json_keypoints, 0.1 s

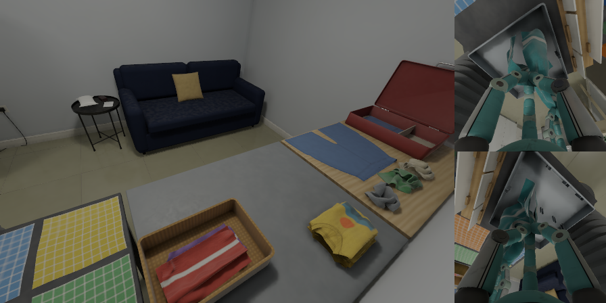R 487 -61 1027, 0 12 -99, -100 -8 -1, 0, tips 0 -6 147, 7 4 148, -8 4 148. L 489 80 1027, 1 -12 -99, 100 1 0, 2, tips 0 6 147, 8 -6 148, -8 -7 148. Base. Camera 968 852 1492, -65 46 -61, 52 85 8
{"right": {"points": [486.9, -75.3, 1146.2, 497.3, -60.3, 1027.2, 477.4, -61.9, 1026.9], "thumb": [0.0, -5.8, 147.2], "index": [7.0, 4.1, 147.8], "middle": [-8.1, 3.8, 148.5]}, "left": {"points": [487.9, 94.9, 1146.4, 499.3, 80.2, 1027.4, 477.8, 79.9, 1027.3], "thumb": [0.0, 5.6, 147.4], "index": [7.8, -6.1, 148.3], "middle": [-8.0, -7.1, 148.4]}, "base": [0.0, 0.0, 0.000]}

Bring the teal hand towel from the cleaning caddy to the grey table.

{"right": {"points": [486.7, -75.2, 1155.0, 522.9, -58.5, 1036.6, 453.5, -63.7, 1035.1], "thumb": [0.0, 25.3, 122.9], "index": [-30.7, -17.8, 110.6], "middle": [31.6, -18.7, 109.0]}, "left": {"points": [487.3, 94.7, 1154.7, 521.9, 80.9, 1035.9, 455.6, 80.2, 1035.2], "thumb": [0.0, -26.2, 123.5], "index": [-29.6, 17.2, 110.7], "middle": [28.6, 16.2, 110.9]}}
